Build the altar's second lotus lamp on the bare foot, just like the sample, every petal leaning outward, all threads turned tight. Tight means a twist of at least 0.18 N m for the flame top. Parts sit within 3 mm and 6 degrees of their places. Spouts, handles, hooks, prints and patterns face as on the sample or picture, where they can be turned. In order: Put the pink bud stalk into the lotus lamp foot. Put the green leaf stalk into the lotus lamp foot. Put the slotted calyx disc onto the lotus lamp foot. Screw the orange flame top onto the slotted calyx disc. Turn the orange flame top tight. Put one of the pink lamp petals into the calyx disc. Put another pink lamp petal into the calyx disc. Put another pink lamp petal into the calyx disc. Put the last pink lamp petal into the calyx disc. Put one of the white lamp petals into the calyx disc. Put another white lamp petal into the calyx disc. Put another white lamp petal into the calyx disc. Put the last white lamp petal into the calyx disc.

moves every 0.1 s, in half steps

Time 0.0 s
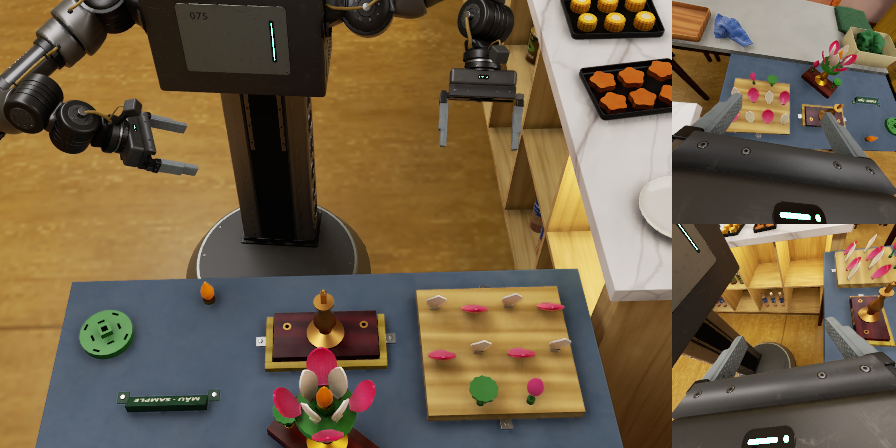C551 R428777523583551524529497404110e320770531 L559751496493561421401502510110e600709601

hold
R500496500 L500496500
R500486500e500486500 L500486500e500486500
R500472500e500472500 L500474500e500472500
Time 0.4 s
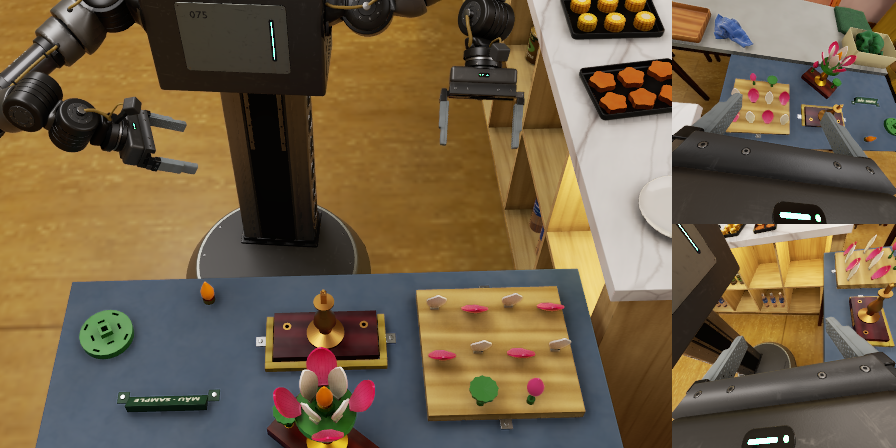C551 R428775523583551524529497404110e320769530 L559749496493561421401502510110e600708601

R500460500e500460500 L500460502e500460500
R500450502e500454498 L500450502e498454502
R500446502e500450498 L500446500e498450502
R500450500e500452498 L500448500e498452502
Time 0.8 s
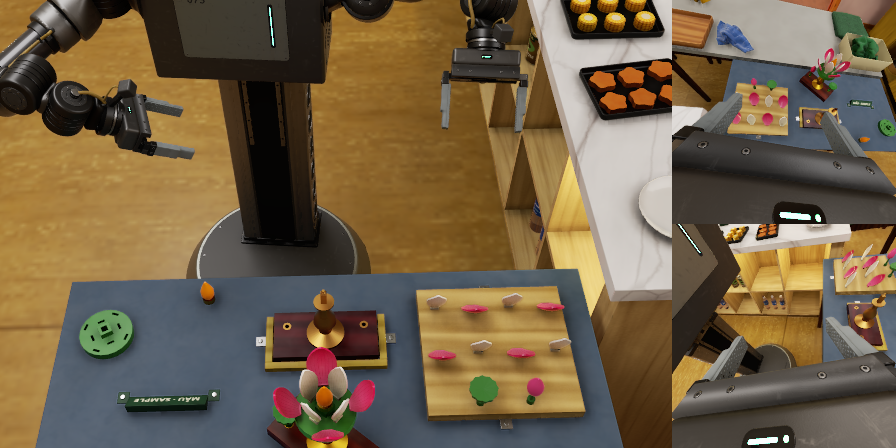C551 R428765523583551524529497404110e320759530 L559739496493561421401502510110e599699601

R500456500e500456500 L500456500e500456500
R500460500e500458500 L500460500e500458498
R500458500e500458500 L500458500e500458498
R500456500e500458500 L500456500e500458500
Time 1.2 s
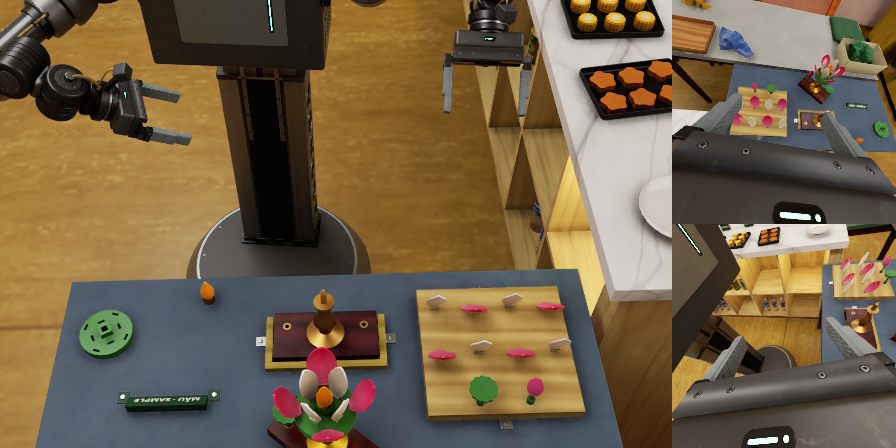C551 R428756523583551524529497404110e320750530 L559730496493561421401502510110e599690601

R500458500e500458500 L500456500e500458500
R500456500e500456500 L500454500e500456500
R500456500e500456500 L500456500e500456500
R500458500e500458500 L500458500e500458500
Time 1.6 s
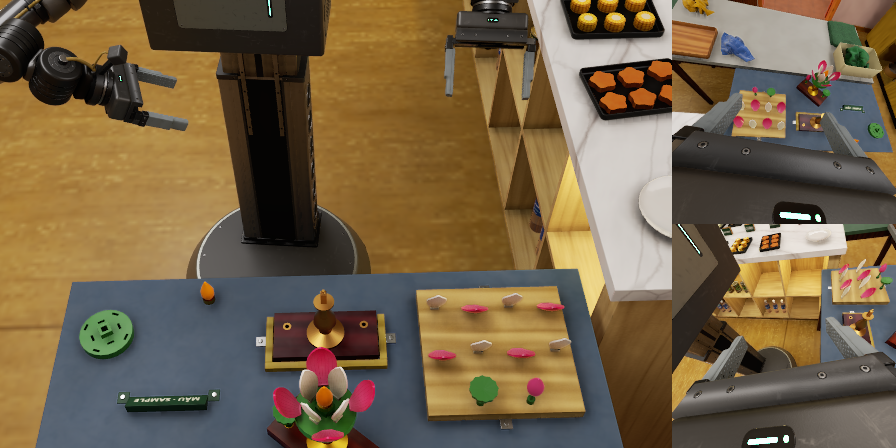C551 R428747523583551524529497404110e320741530 L559721496493561421401502510110e599681601

R500458500e500458500 L500458500e500458500
R500460500e500460502 L500460500e500460498
R500468500e499464504 L500468500e503464497
R500482500e499476504 L500482500e505476497
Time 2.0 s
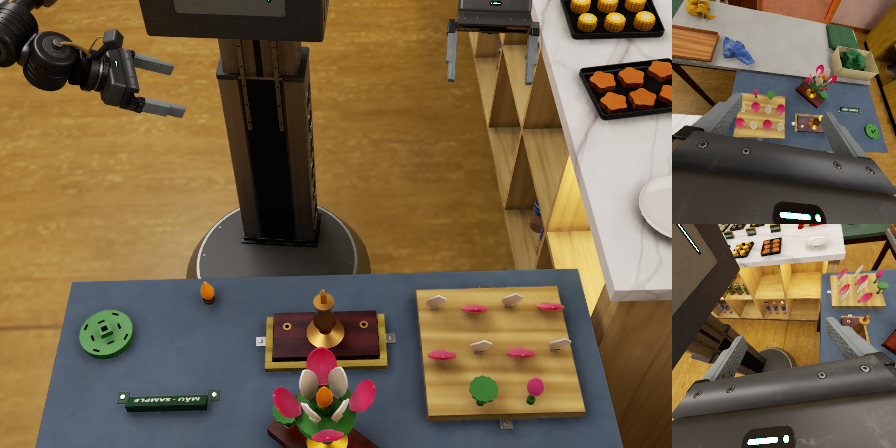C551 R428739523583551524529497404110e320733530 L559713496493561421401502510110e600673601

Le502490498
hold
hold
hold
L498498502
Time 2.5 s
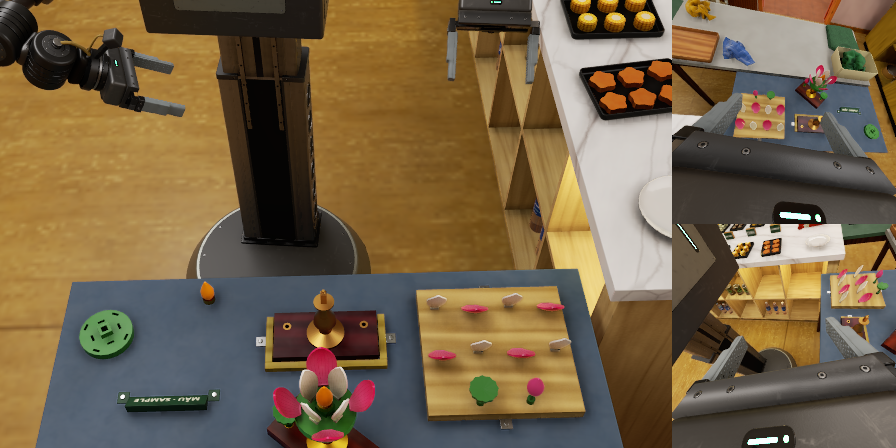C551 R428739523583551524529497404110e320732531 L559713496493561421401502510110e600671601

R500498502 B502500503
B509500515
B519501533
L503502495 B528501550
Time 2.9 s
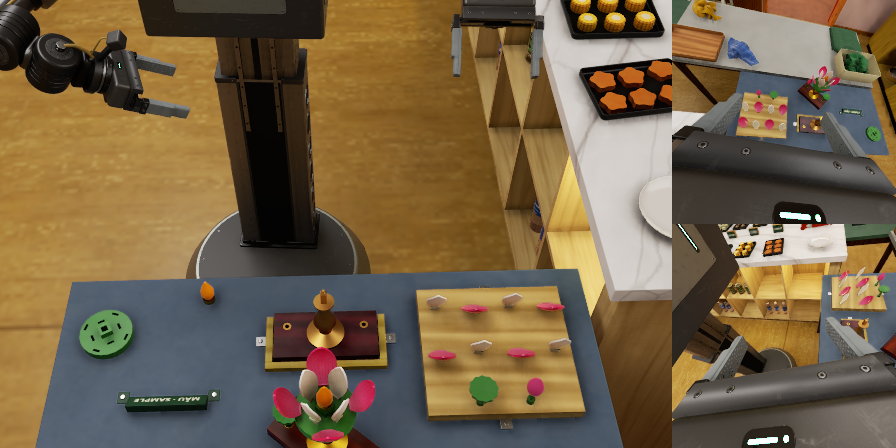C551 R431739520582551527533497406110e323732521 L563713499497561420400502506110e600671604

L506506491 B535502560
R506502493 L507504495 B539502567
B539502566
B535502560
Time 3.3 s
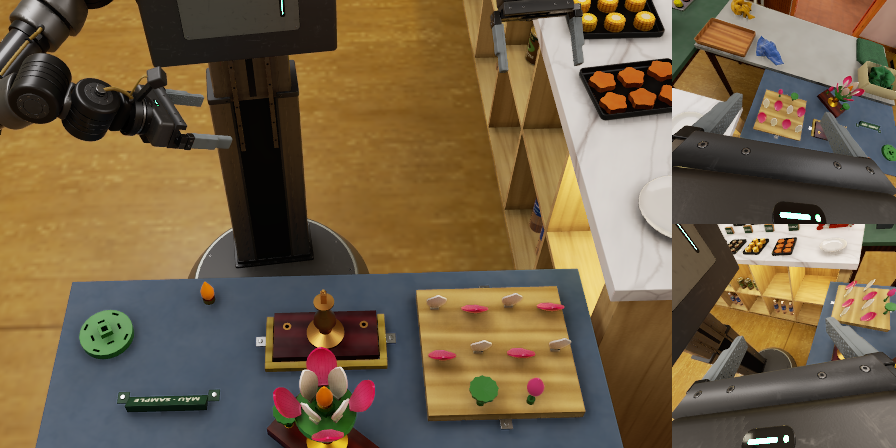C551 R449739501575551542550497414110e342732484 L583714504511561422401502487110e598672617

B529501550
B520501534
L495498503 B509500515
R493498503 L494496501
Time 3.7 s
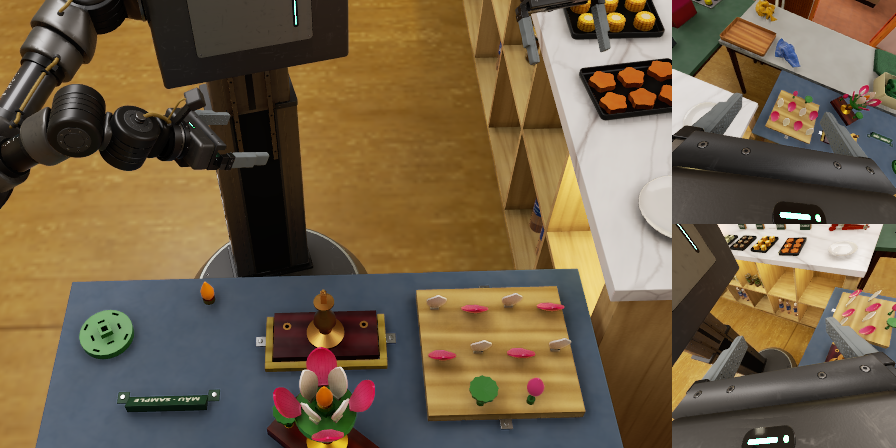C551 R461739492570551550559498420110e356732464 L593714510519561423403501477110e596672623

hold
hold
hold
hold
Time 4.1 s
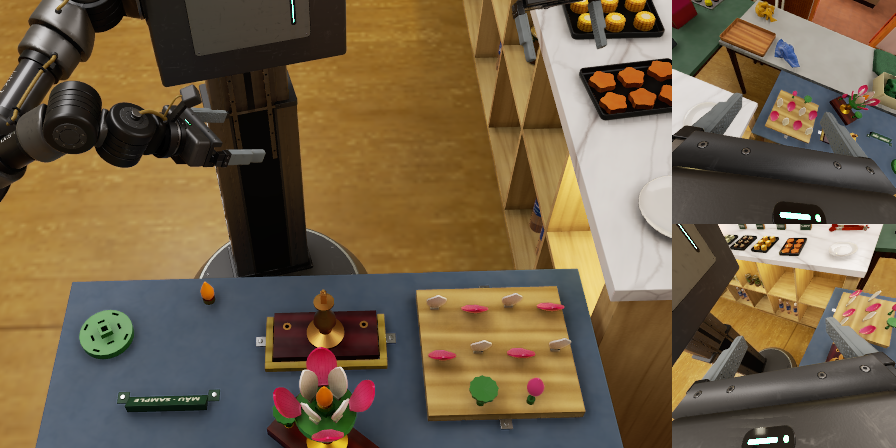C551 R459739493570551550559497419110e355732465 L592713511519561423403502477110e596671623

hold
L500500500
hold
hold
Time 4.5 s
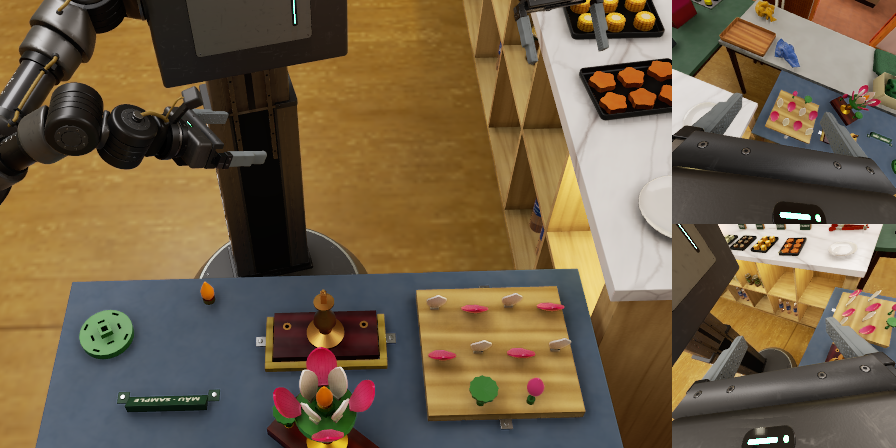C551 R460739493570551550559497419110e355732465 L592713510519561423403502477110e597671623

hold
hold
L505504495500500502500
L511506488499500506500
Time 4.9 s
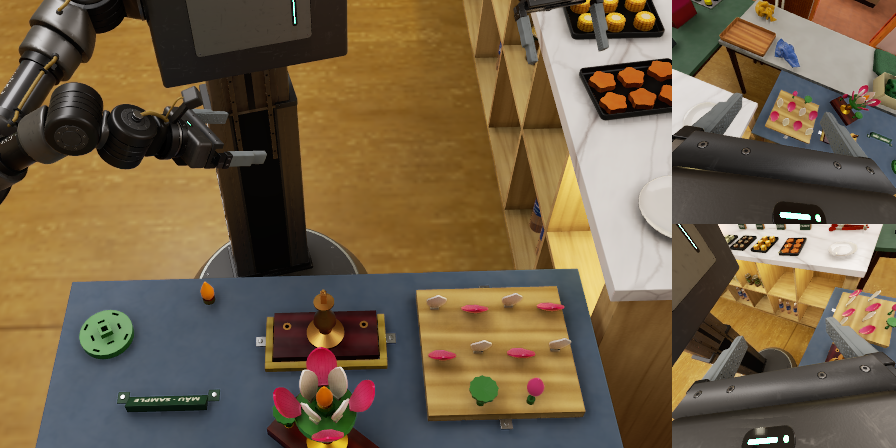C551 R460739493570551550559497419110e355732465 L592713510519561423403501477110e597672623

L519512480496500509500
L527522469495500513500
L534534458494500517500e535562471
L540544447496500520500e542574460
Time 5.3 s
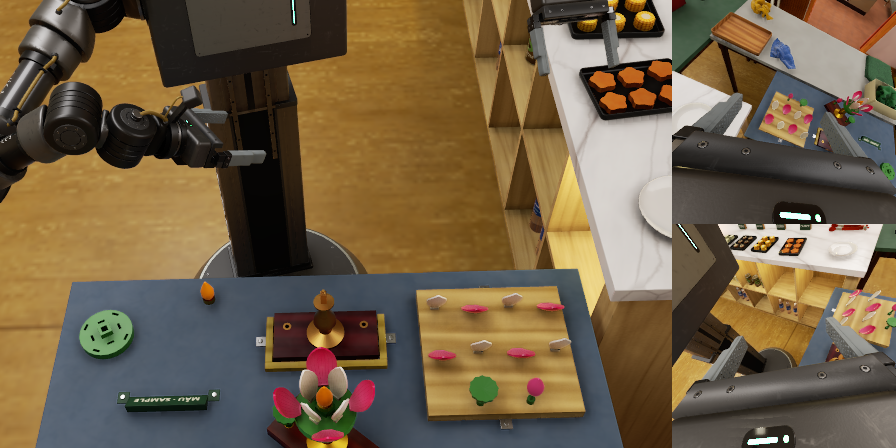C551 R459739493570551550559497419110e355732465 L596717505514560421403493477110e602680619

L542560438498502520500e542580448
L539576427500502520500e541582435
L533592417500504520500e538590422
L523608407502506519500
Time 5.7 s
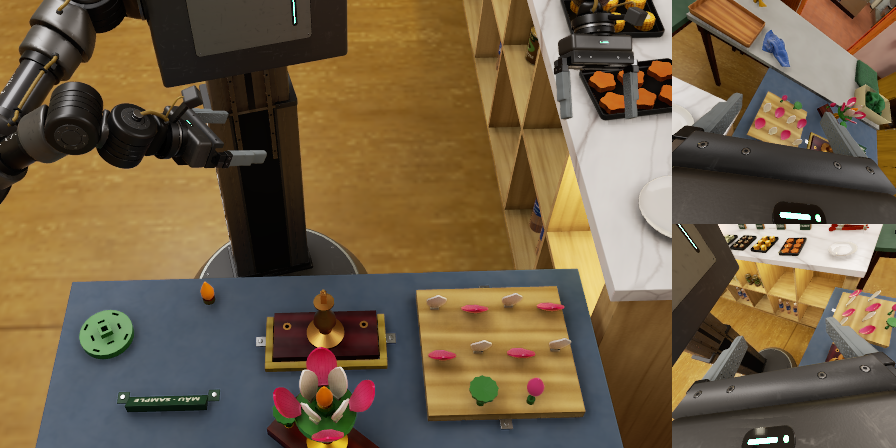C551 R460739493570551550559497419110e355732465 L605733490502561421405477479110e611698606

L510620400505508515500
L496634395510510510500e517586383
L482636394511514505500e506570380
L468632395513516499500e495558372
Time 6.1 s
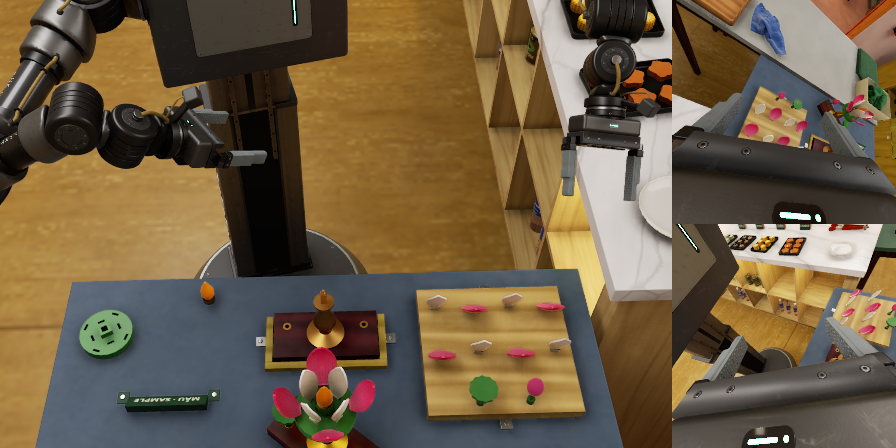C551 R460739493570551550559497419110e355732465 L606759468491565424406470486110e614715583

L454634400515518495500e484554366
L451622407515520489500e475544370
L449612415514522485500e468534374
L453596424513520480500e464520386
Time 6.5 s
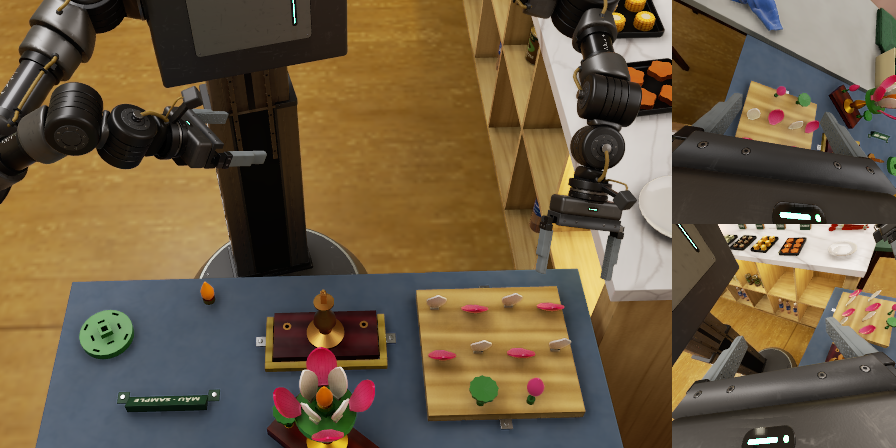C551 R460739493570551550559497419110e355732465 L596785449484573434403476497110e610725556

L458578431511520478500e461508397
L466562441509520477500e461504409
L472548451507518477500e462502422
L480534461504514480500e467502435
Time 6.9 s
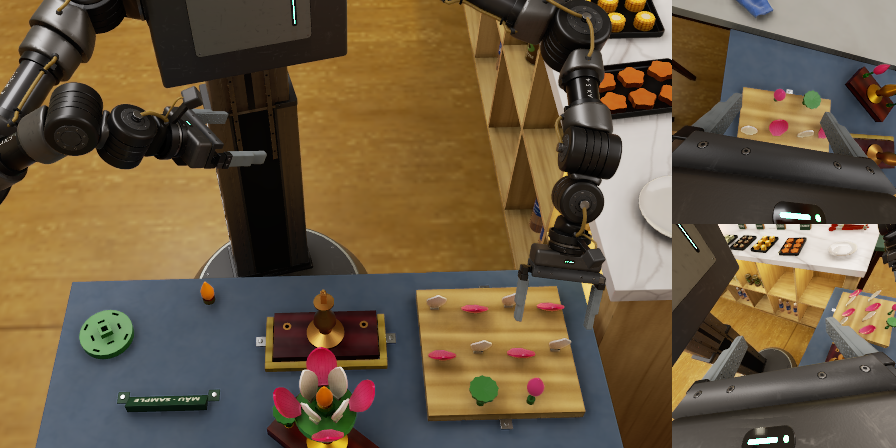C551 R459739493570551550559497419110e355732465 L589798437487579440401490508110e601726537

L486524470503510484500e473498453
L492514480503506488500
L496506489501504494500
L499502496500502498500
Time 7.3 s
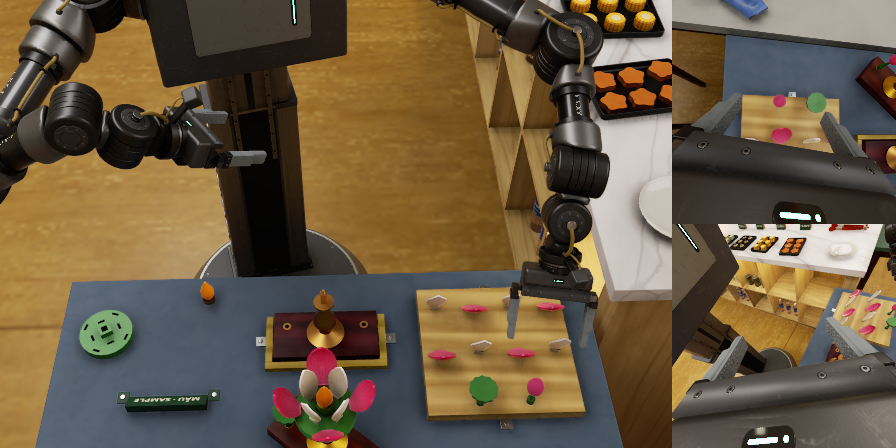C551 R459739493570551550559497419110e355732465 L586803431491582443401500515110e597726529

hold
hold
L499516496500500500460
L498536489500500500460
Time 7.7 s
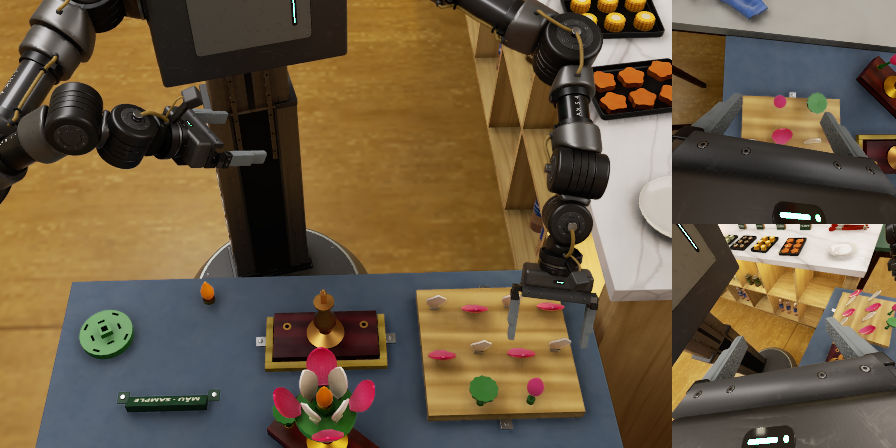C551 R460739493570551550559497419110e355732465 L587804431491582443401500516110e597726529

L498558483500500500460
L498568481500498498460
L496572479500498498462
L496568479498500500500
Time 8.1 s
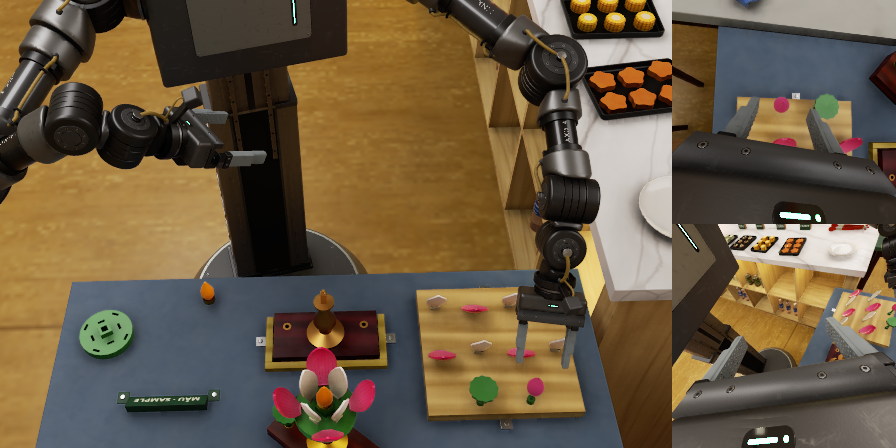C551 R460739493570551550559497419110e355732465 L586815427492582444401500515067e590734523

L496568481
L498564481
L498552483
L499540487
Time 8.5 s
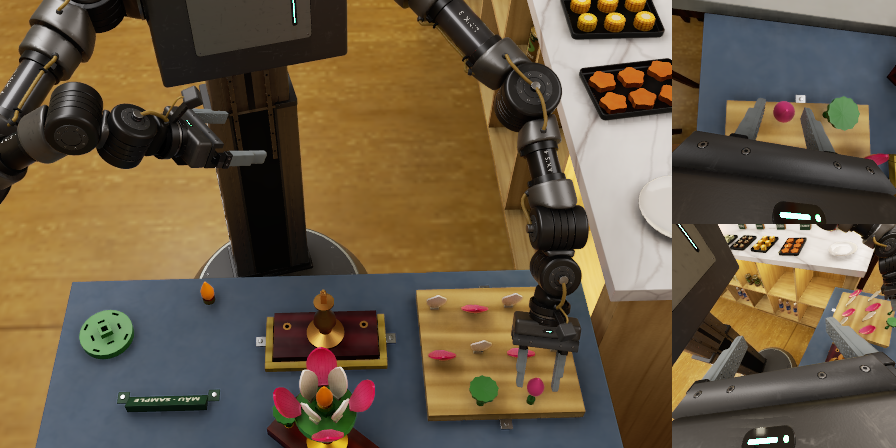C551 R460739493570551550559497419110e355732465 L585830423491582443401500516050e580743516

L499520494
hold
L500500500
hold
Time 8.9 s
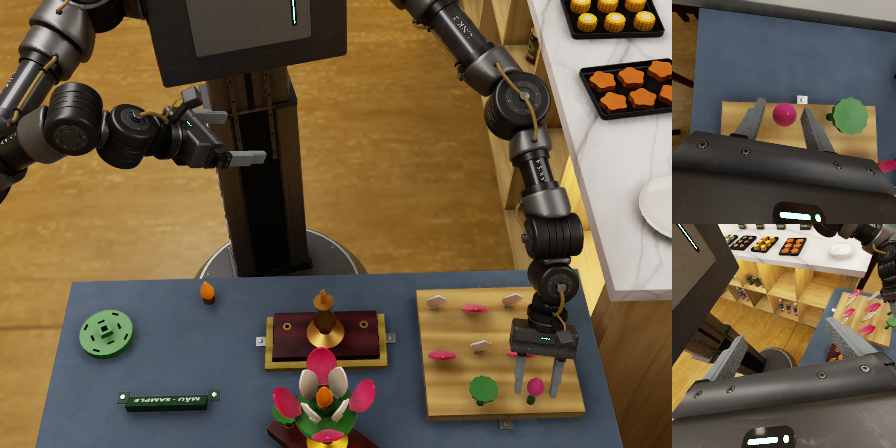C551 R460739493570551550559497419110e355732465 L585833422491582443401500515050e576744515

hold
L500500500500500500484
L498500500500500500473
hold
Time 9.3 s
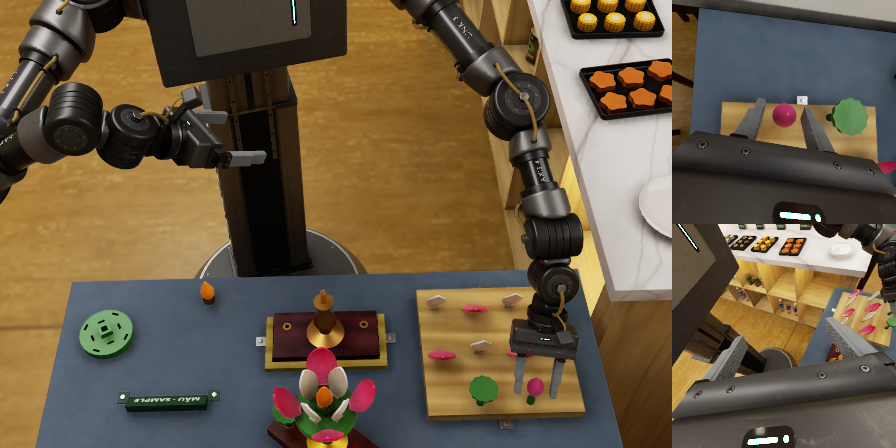C551 R459739493570551550559497419110e355732465 L585833422491582443401500515050e576745514

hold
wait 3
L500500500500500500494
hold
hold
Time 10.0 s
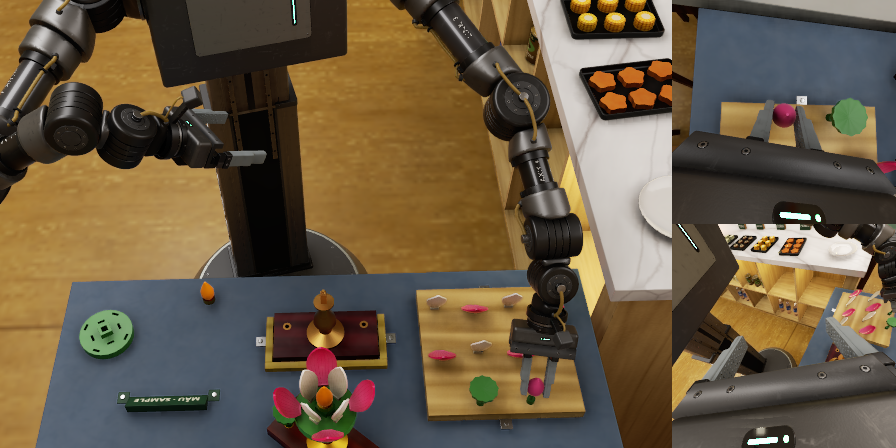C551 R459739493570551550559497419110e355732465 L585833422491582443401500515028e576745514

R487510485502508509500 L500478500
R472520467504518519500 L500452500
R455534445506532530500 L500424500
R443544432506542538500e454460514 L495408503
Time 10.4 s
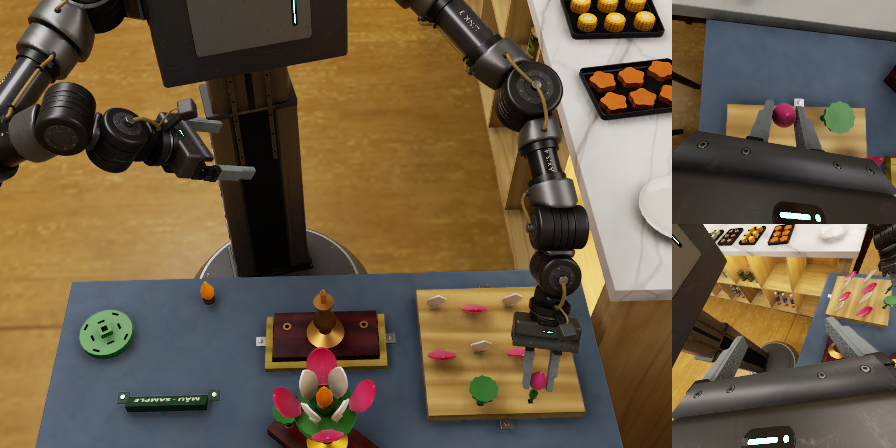C551 R456742488569556545552504415110e351729466 L585827422492582443401500515029e582739517

R435548422506550540500e449444516 L493398505
R432548419506552540500e451440518 L489398504
R430550417504556538500e454446521 L485398505
R430550417502558535500e463450519 L478400507
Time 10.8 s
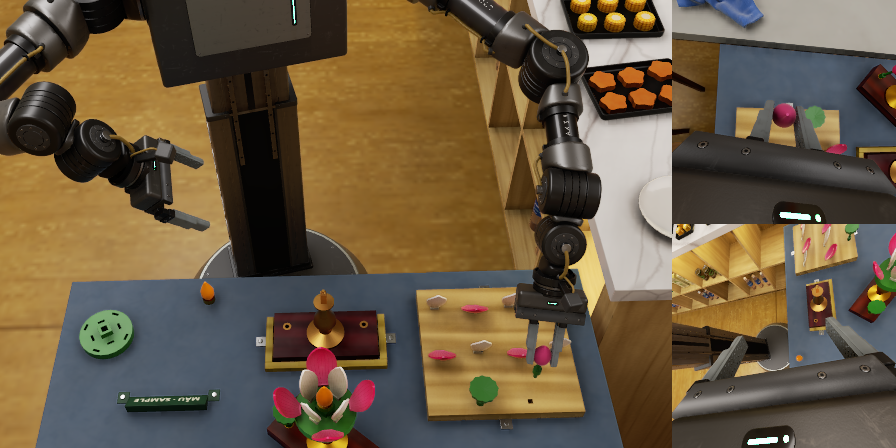C551 R441753470562575521510519402110e341718470 L583803422492582443401501515028e591727521

R430548417501560531500e470456516 L471404510
R428546417500560529500e473464519 L464406513
R428546417499562524500e478472516 L453414516502500500500
R430548417495564521500e485490511 L442420520
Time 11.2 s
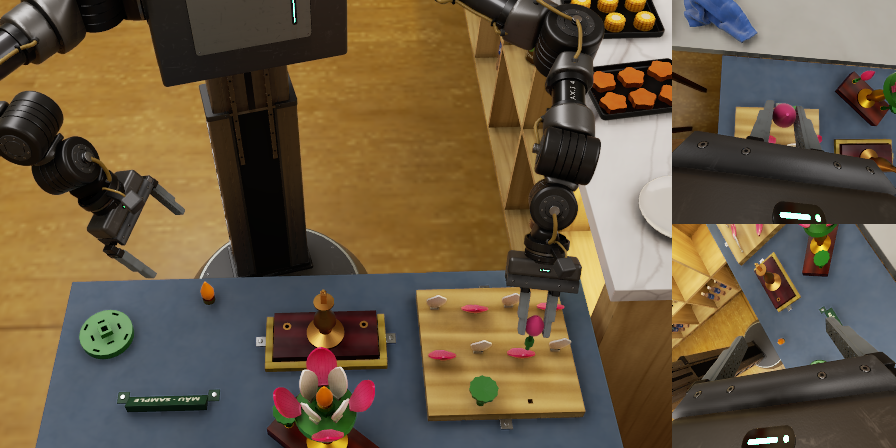C551 R426763453550587497464518408110e335710473 L576784425492582443401501515028e595717524

R430546417494564517500e488500510 L429430523
R430544417493564515500e490494506 L420438528e500478498
R428544417489564512500e492496507 L409452531e492472488
R430544419486566509500 L400468535
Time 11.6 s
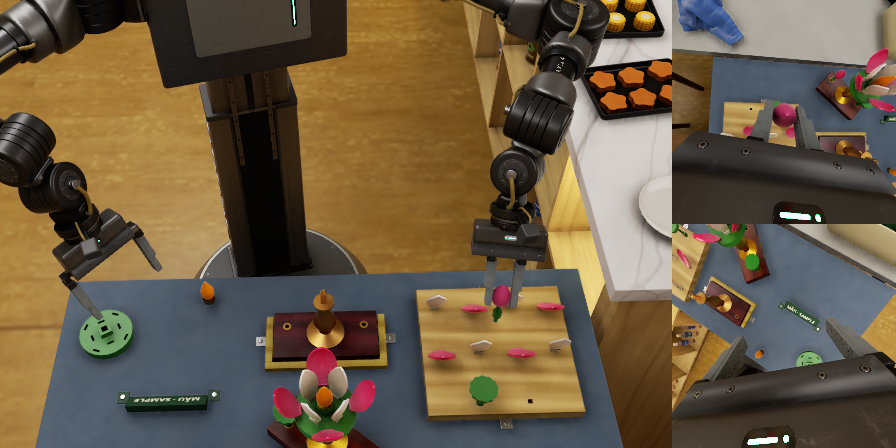C551 R411773435533591474426508434110e332710475 L560771431492582443401501515028e596711524

R431542421485564505500 L394482536
R436540427485558503500 L393494538
R451530442487544501500 L394504536
R470520461489530502500 L396514536
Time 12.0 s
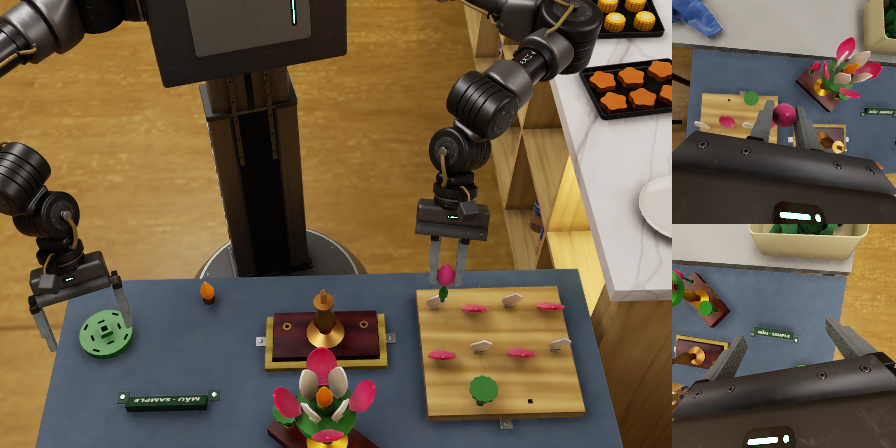C551 R399780422517588457406501465110e332714476 L541768438492582443401501515028e591709518

R486510481494516501500 L393522538
L395526538
L395530538e435492443
L396532536e425478439
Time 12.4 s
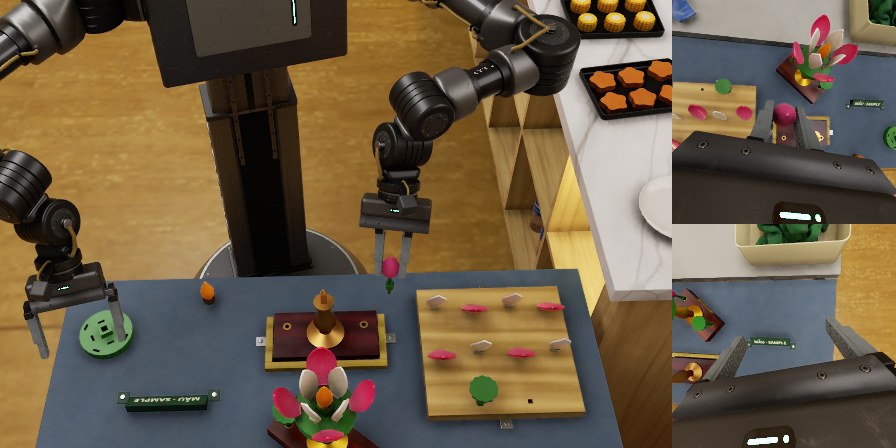C551 R396782418512587452403500475110e332715476 L517774446492582443401500515028e579710507

L396532536e414474436
L397534539e403478440
L400538537e392476441
L404546536e388492449
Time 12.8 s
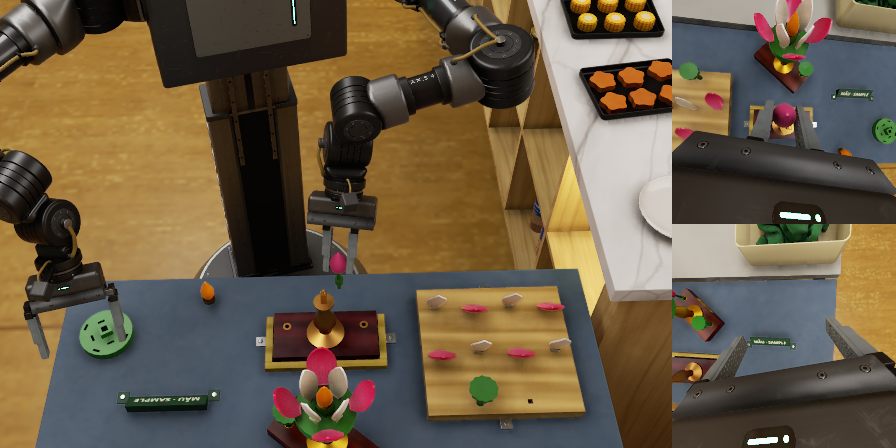C551 R396782418512587452403500475110e332715476 L498780453492582443401500515028e559705494

L411556534e398528459
L419568531e409562474
L433576524e428574484
L444586521
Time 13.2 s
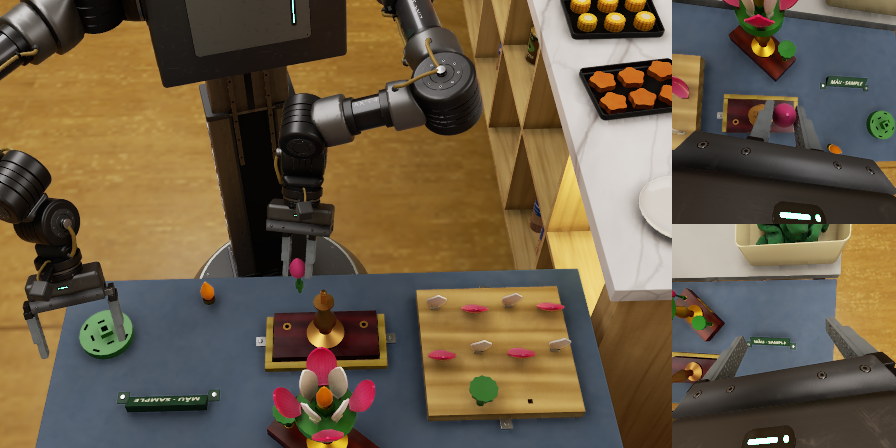C551 R396782418513587452403500475110e332715476 L478795460492582443401500515028e540715488

L460590516
L471594512
L484596507
L493592505
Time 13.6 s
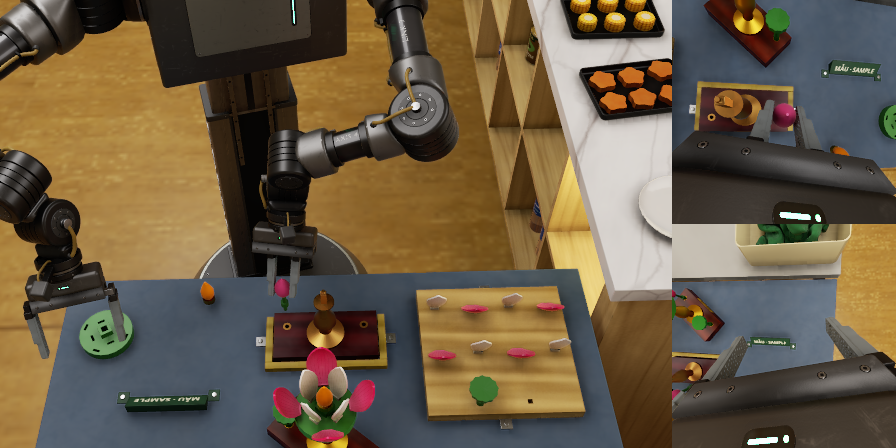C551 R396782418513587452403500475110e332715476 L471814462492582443401501515028e534731490

L500576502
L502552500
L502526500
hold
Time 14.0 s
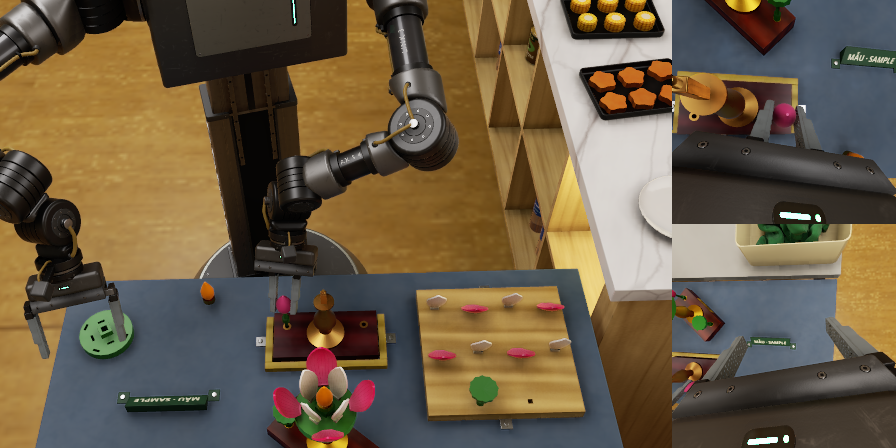C551 R396782418513587452403500475110e332715476 L471826463492582443401500515028e534739492

hold
L502502502
L501504504
L501510504
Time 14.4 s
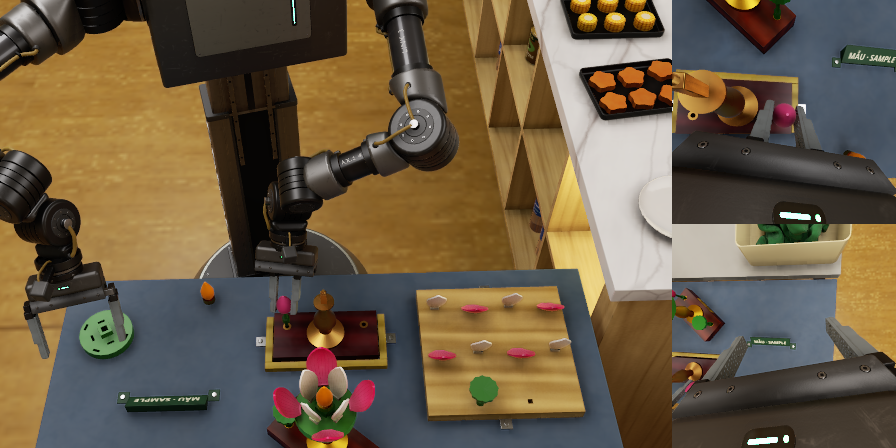C551 R396782418513587452403500475110e332715476 L471827463491582443401500515028e534739493

L502514502
L500524500
L500532500e495510503
R500500500 L500532500e496508501
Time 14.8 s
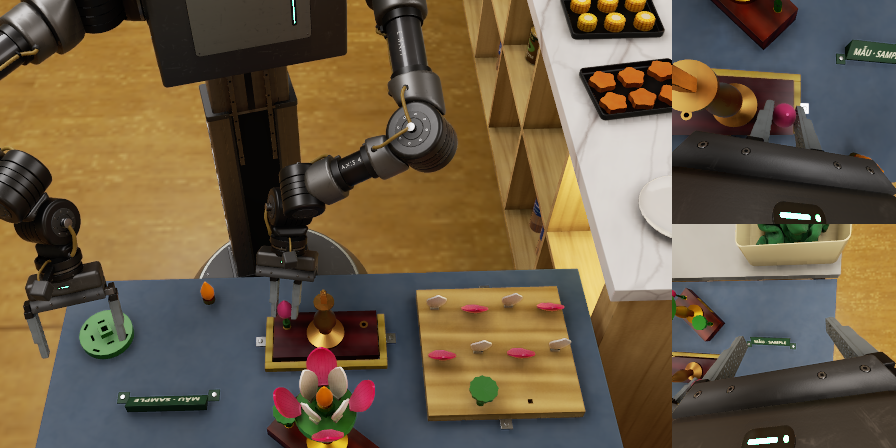C551 R396781418513587452403500475110e332715476 L471832463492582443401500515028e534741493

L500524500
L500516502
hold
hold
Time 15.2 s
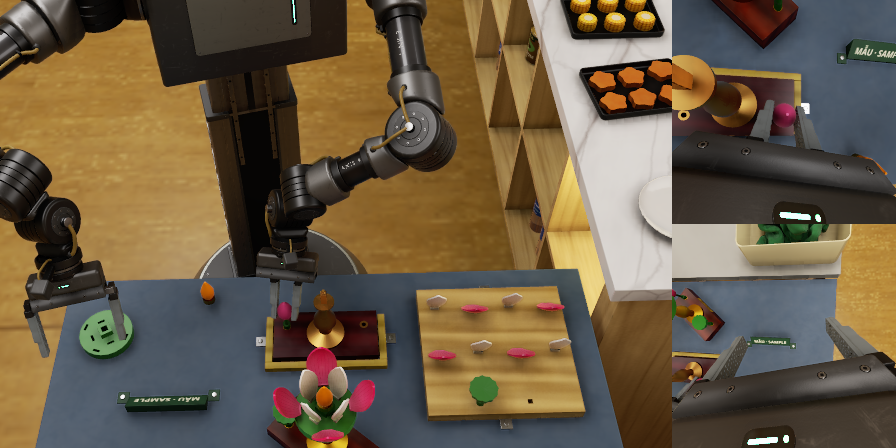C551 R396781418513587452403500475110e332715476 L471832463492581442401500515028e533742493

L500520500
L502522500
L502524502
hold
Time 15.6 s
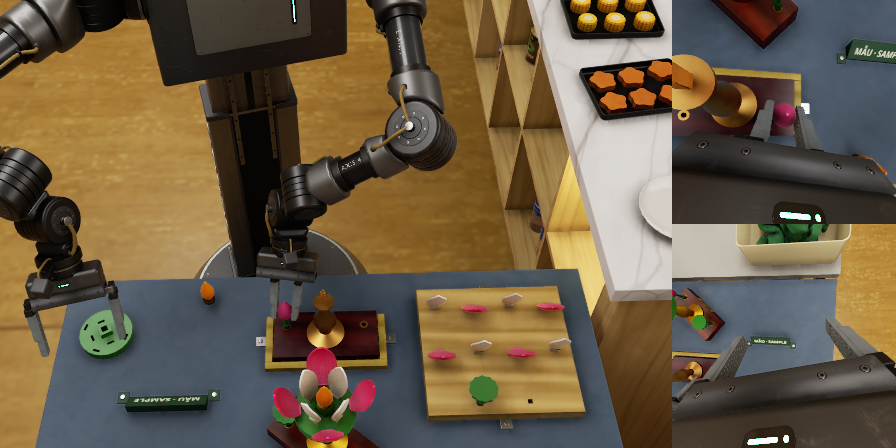C551 R396781419513587452403500475110e332715476 L471832463491581442401500515028e533742493

R501502494500500500500
R501502496
L500522500
L500514500
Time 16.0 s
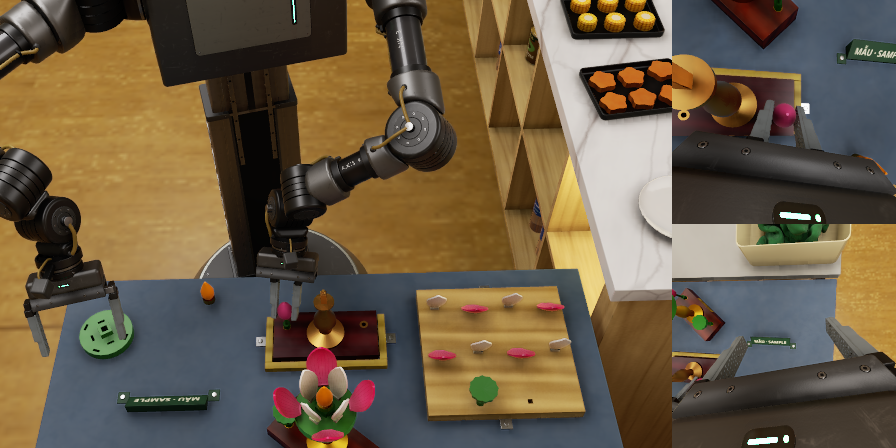C551 R396781419513587451403500475110e332715476 L471832463492581442401500515028e533742493

L500508500504500501514
L500506500
hold
L500498502
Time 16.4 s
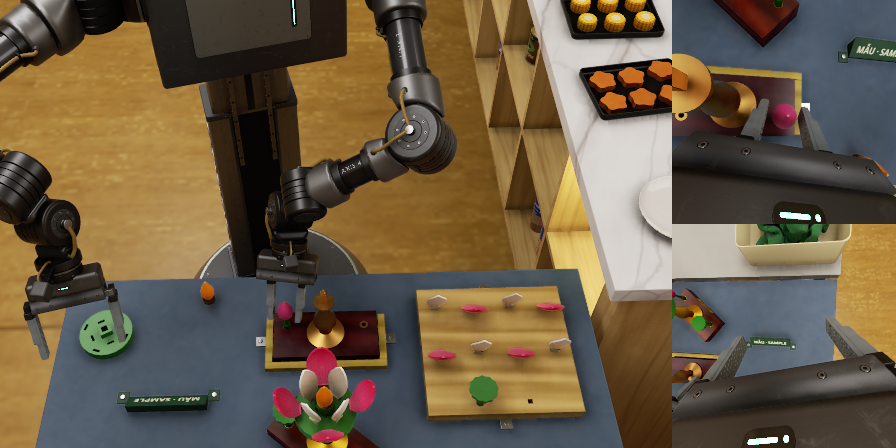C551 R396782418513587452403500475110e332715476 L471833463491582443401500515042e534742493

hold
hold
hold
hold
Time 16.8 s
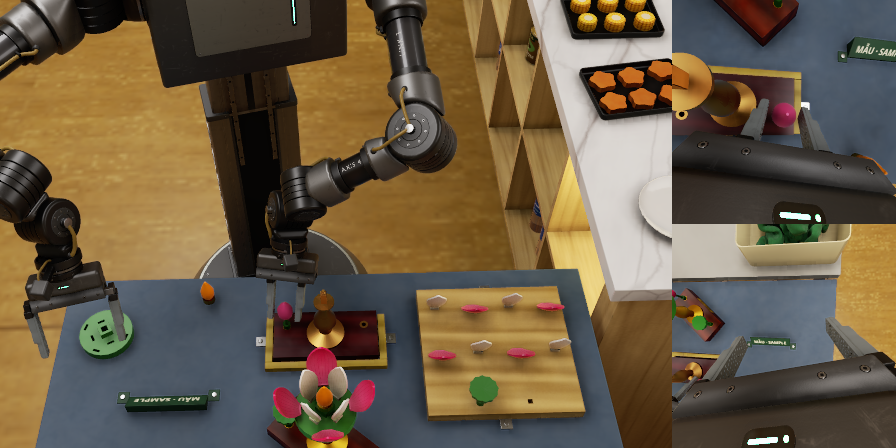C551 R396782418513587452403500475110e332715476 L471833463491582443401500515042e534742493

L502478502
L503454507
L503428507
L507412508
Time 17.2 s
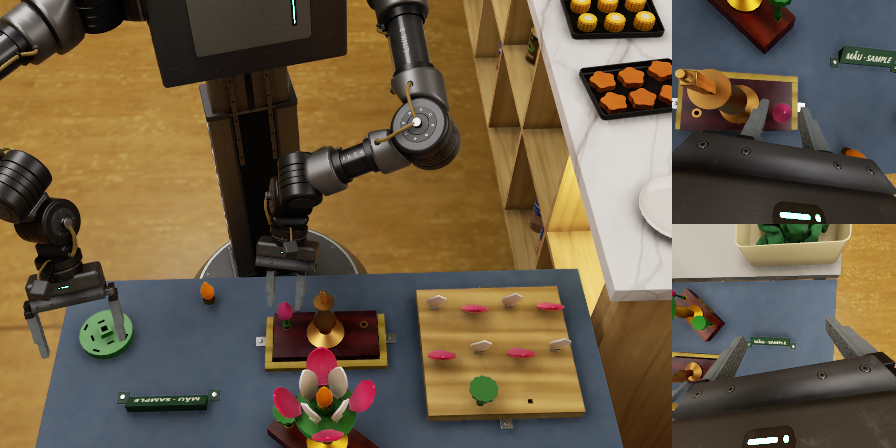C551 R396782418513587452403500475110e332715476 L472825464491582443401500515042e535738492

L513404505e504440482
L520404500e504424480
R500500500 L534408495e510400482
L547416490502496498528e527402488
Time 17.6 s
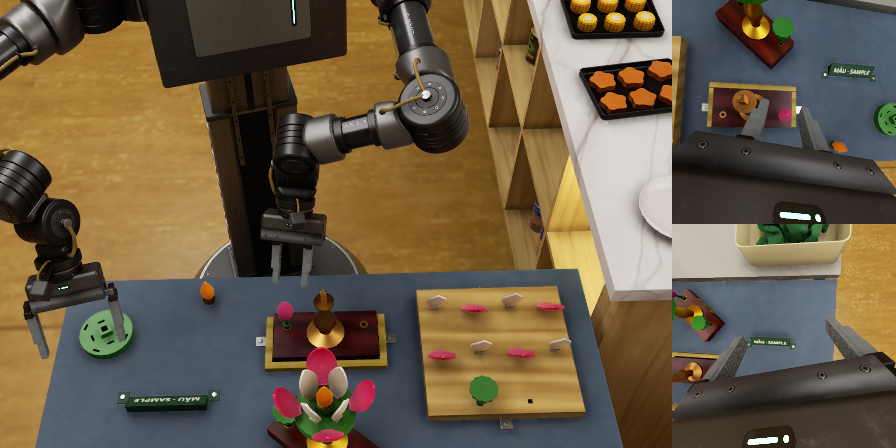C551 R396782418513587452403500475110e332715476 L477803464491582443401500515042e537723489

L568426480e559418503
L582442473502494500500e582442518
L596462464502494500500
L599482458504494501500
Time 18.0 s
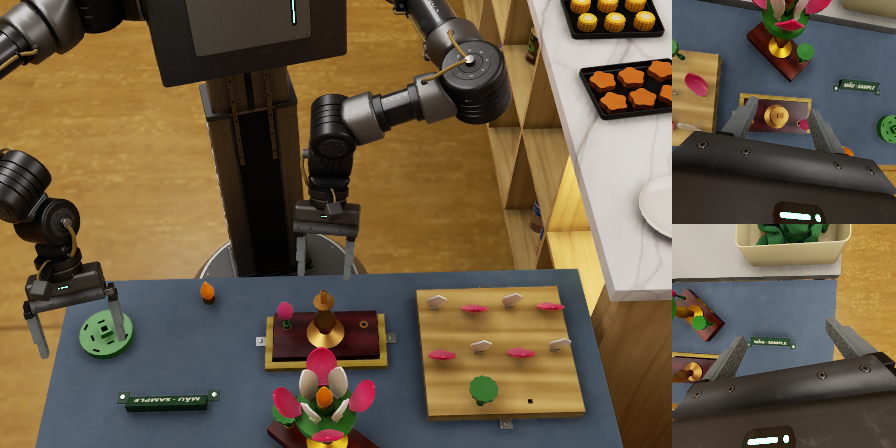C551 R396782418513587452403500475110e332715476 L491793459493583444401500512070e553710492

L602498455504494499500
L600508454504496499500
L600516454502496498500
L598520454502494500500
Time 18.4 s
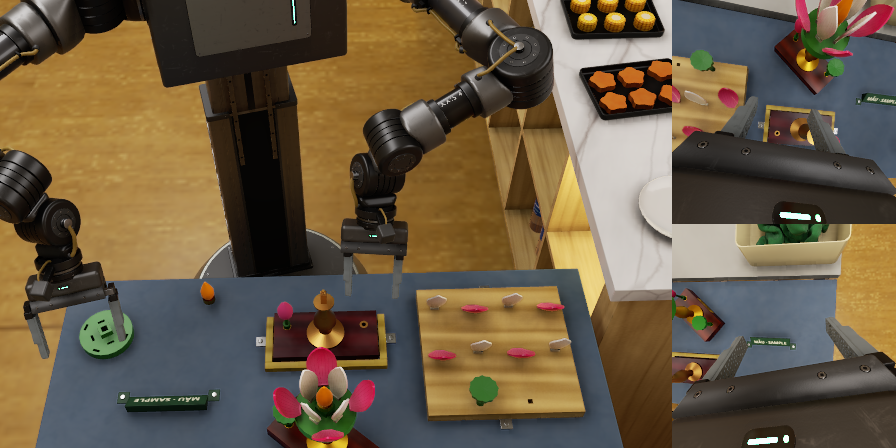C551 R396782418513587452403500475110e332715476 L512794450496584447400500508070e571711501

L600522454502494500500
L600522454502494500500e547508537
L600522454502494500500e538502531
L600522454502494498500e529506525
